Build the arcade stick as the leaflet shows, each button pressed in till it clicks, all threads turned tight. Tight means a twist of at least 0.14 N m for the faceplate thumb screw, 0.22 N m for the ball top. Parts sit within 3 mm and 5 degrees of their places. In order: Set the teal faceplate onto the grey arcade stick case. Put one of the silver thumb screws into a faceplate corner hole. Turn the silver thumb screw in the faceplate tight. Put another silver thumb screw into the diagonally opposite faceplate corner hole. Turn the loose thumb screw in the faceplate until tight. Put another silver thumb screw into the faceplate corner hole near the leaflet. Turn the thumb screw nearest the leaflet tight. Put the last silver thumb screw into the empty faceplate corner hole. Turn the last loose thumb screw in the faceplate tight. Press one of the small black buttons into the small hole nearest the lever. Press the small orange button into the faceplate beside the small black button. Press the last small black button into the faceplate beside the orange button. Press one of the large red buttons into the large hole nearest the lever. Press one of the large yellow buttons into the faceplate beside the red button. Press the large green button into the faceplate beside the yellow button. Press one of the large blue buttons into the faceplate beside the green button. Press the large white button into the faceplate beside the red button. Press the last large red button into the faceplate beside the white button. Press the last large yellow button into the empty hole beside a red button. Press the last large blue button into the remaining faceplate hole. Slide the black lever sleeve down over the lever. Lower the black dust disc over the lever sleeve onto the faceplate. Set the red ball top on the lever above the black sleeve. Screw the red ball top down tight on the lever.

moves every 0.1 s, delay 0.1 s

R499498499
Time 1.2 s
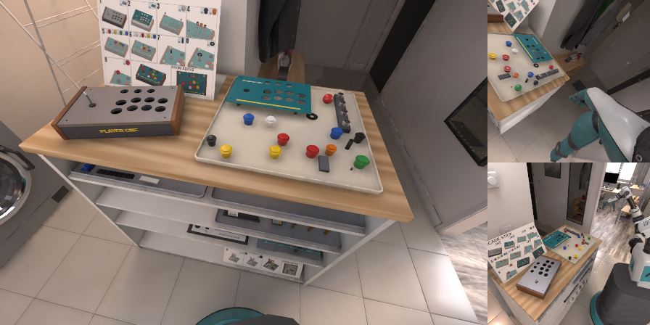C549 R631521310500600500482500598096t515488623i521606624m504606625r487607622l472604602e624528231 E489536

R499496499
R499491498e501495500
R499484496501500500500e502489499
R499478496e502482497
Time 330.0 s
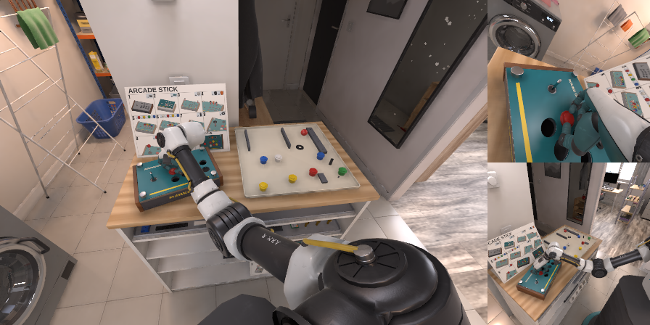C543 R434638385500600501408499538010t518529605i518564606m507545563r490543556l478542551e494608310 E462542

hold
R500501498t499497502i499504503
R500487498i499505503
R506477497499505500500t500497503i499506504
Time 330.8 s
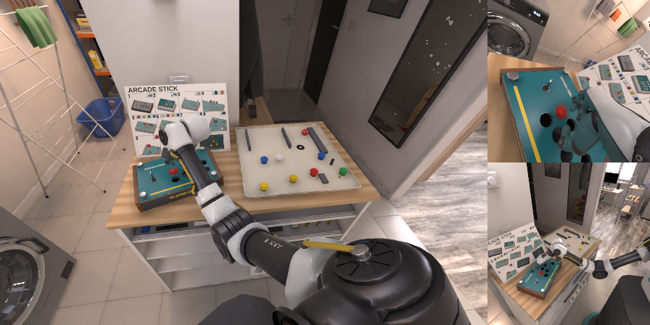C543 R443630382500600500415500553017t517525606i517570608m507544566r490542557l478541553e497611307 E462542

R554496487500517499500m500500506r500497504l501498505
R553498487500516499500r500498504
R554500486499515499500m500500503
R553502486499515500500l500500502
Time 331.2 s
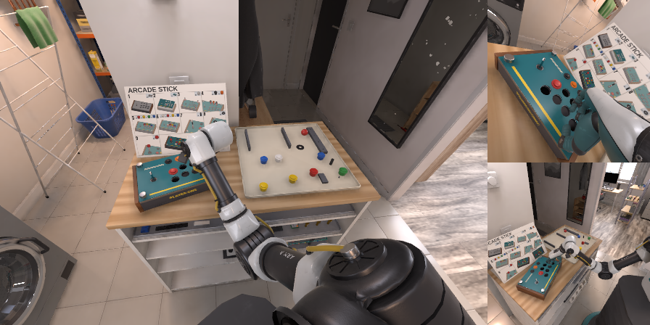C543 R464629377500600501429500571015t517526606i517569608m507544573r490539563l479539558e510622302 E462542

R553504486500515500500r500501501
R552507487500516499500r500501501
R550510487500517499500r500501501
R541514489500516500500
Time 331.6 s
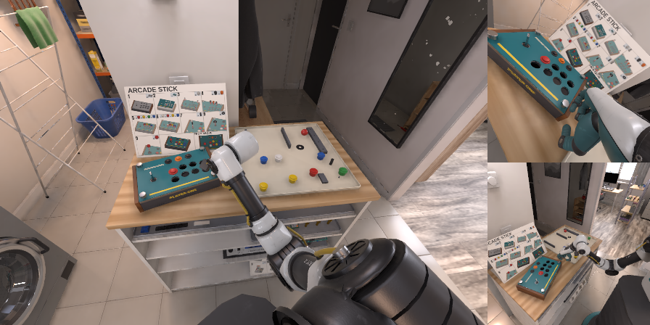C543 R484631372500600500446500584015t517526606i517569608m507543574r490540565l478539560e531628297 E462542

R528517492500513500500r500500501
R515514495500509499500
R506507498
hold
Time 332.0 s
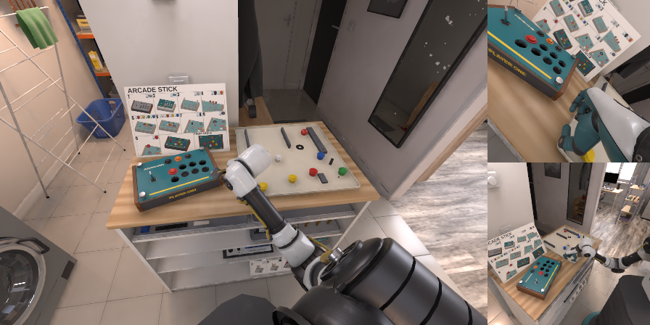C543 R495637370500600500461500592015t517526606i517569608m507543574r490540566l478539560e545629292 E462542

R499499500
R499499499
hold
B497495499
B493487499
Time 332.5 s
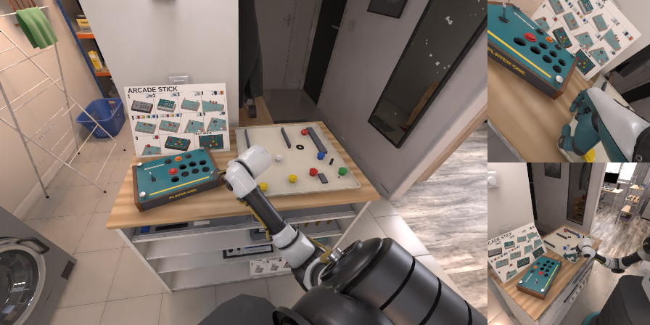C543 R495638370501600500461500592015t517526606i517569608m507543574r490540566l479539560e545629291 E462542

B488479499
B485472500
B482468499
B482467499
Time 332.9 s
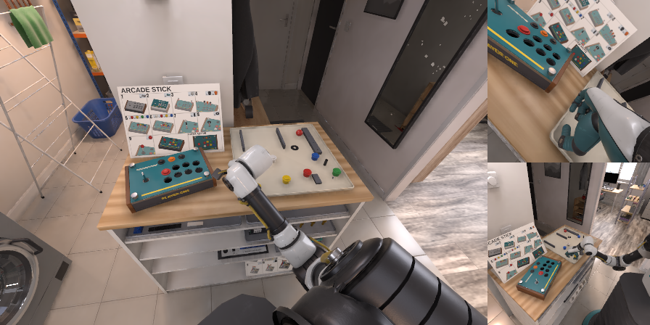C543 R496638370501600500461500592015t517526606i517569608m507543574r490540566l479539560e547629292 E462542

B483470499
R496498498500500500500 B486475499
B490482499
B495491500
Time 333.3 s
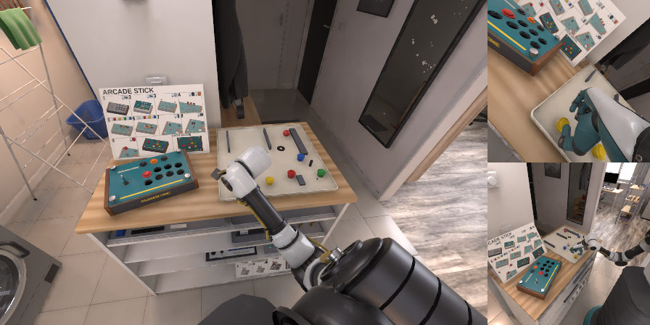C543 R494638369500600500461500592015t517526606i517569608m507543574r490540566l479539560e544629291 E462542

hold
hold
hold
hold
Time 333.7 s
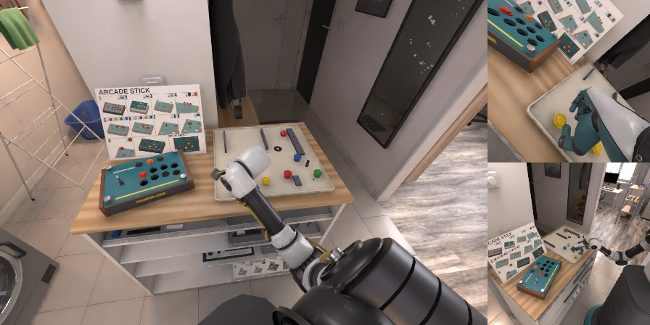C543 R494638369500600500461500592015t517526606i517569608m507543574r490540566l479539560e544630291 E462542

hold
hold
hold
hold
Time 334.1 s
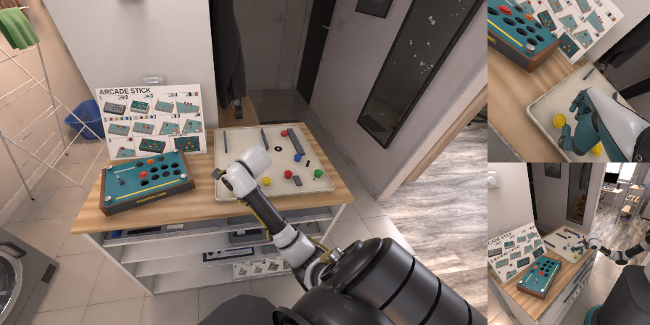C543 R495638370500600500461500592015t517526606i517569608m507543574r490540566l479539560e545629291 E462542

R498510500
R497520502
R498522501
R499515500
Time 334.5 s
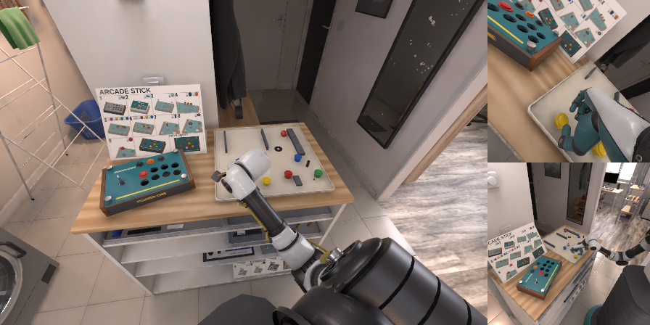C543 R494642370500600500461500592015t517526606i517569608m507543574r490540566l479539560e545630290 E462542

R500508499
hold
hold
Rt500505500i500494500
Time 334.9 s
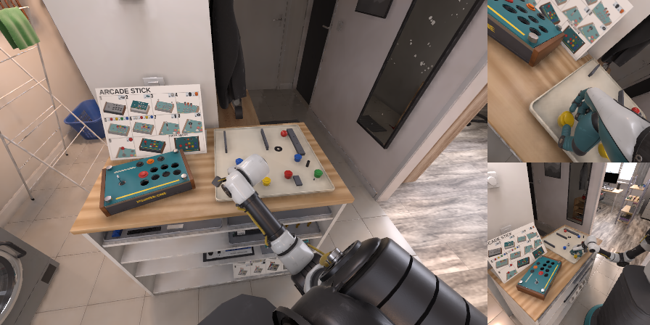C543 R494646370500600500461500592015t517526606i517569608m507543574r490540566l479539560e545631288 E462542

Ri501490500
Ri500495500
Rt500498500i500500499
Rt500501499i500499499m500500499r500500499l500500499
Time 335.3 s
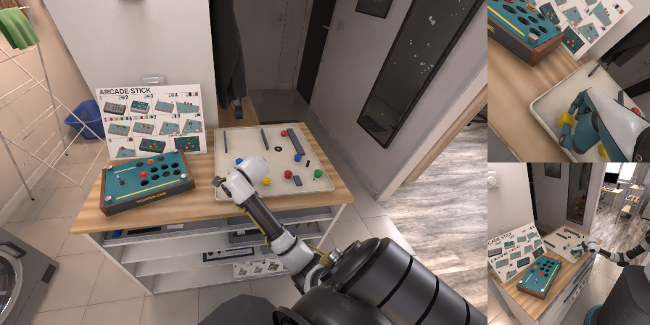C543 R494646370500600500461500592010t517528607i518563608m507543574r490540566l479539560e545631288 E462542

Rt501502498i501497498m500500497r500500497l501500498
Ri501496499l501500497
Rt501504499i501496499m500500497r500500497
Rt500504499i501495499m500500497r500500497l500500497
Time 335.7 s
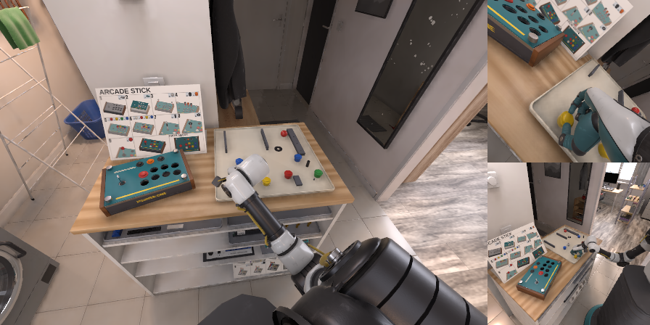C543 R494646370500600500461500592009t518529606i518563607m507543572r490540563l479539557e545631288 E462542

Rt500505498i501494498m500500497r500500497
Ri501493498m500500497r500500497l501501498
Rm500500497r500500497l501501498
R499490499
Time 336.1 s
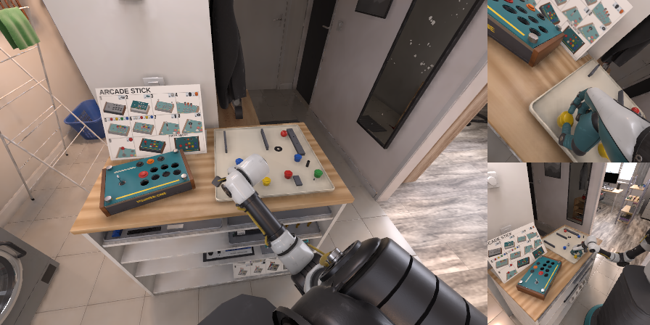C543 R494646371500600500461500592009t518529607i518563608m507543568r491540560l479539555e545631288 E462542

R499474499500499500500m500500497r500501498l500500498
R490460501500495500500
R476457504500488500500
R460463507500484500500m500501498r499501499l500501499
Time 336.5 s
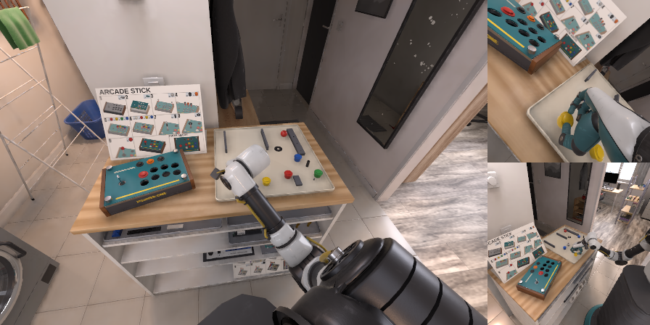C543 R492636371500600500457500590009t518529607i518563609m507543565r491541558l479540553e544629292 E462542

R451473509500484500500
R445481510500485500500
R443486511500486500500i501493496m500501499r500501499l500501499
R443489511500486500500
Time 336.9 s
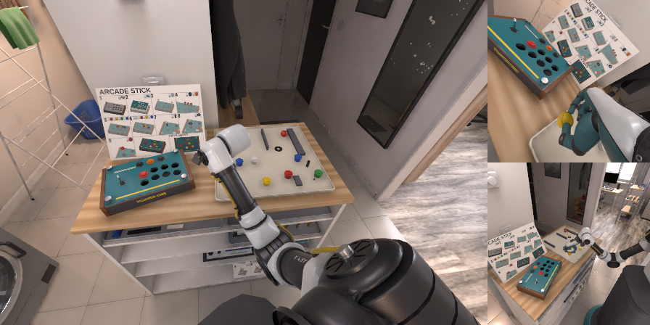C543 R473627375500600500438500579009t518529607i518563609m507544563r490541557l479541552e523626300 E462542

R444491510500487500500
R443492510501487501500r500501499
R443494510501488501500
R443496511501488501500
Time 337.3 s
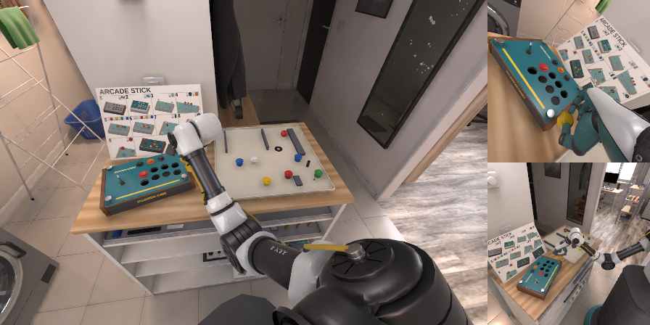C543 R451624379500600500425501566010t518529607i518563608m507545563r490542556l478542551e502617304 E462542

R443497511501488500500
R444499510501487500500
R444502510501486501500
R451506509500486501500
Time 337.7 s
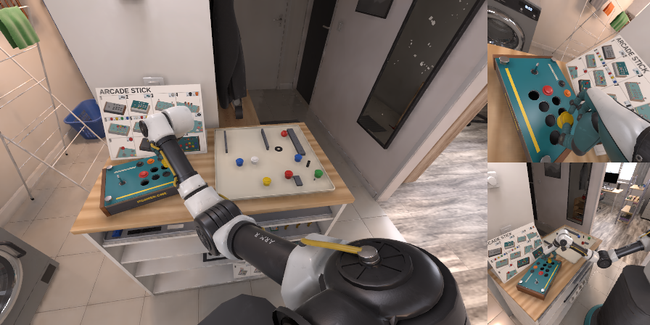C543 R429624384501600500415501552010t518529607i518563608m507545563r490543556l478542551e488604308 E462542

R463509507500487501500
R478508503501490501500
R491504501
R498501499
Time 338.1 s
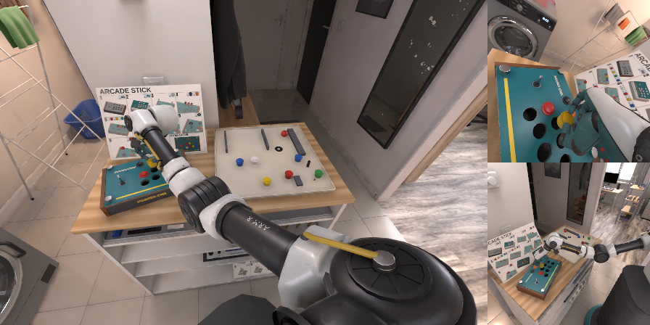C544 R416627387501600500407501538010t518529607i518563608m507545563r490543556l478542551e481590313 E462542

hold
hold
hold
R501507498
R501516496
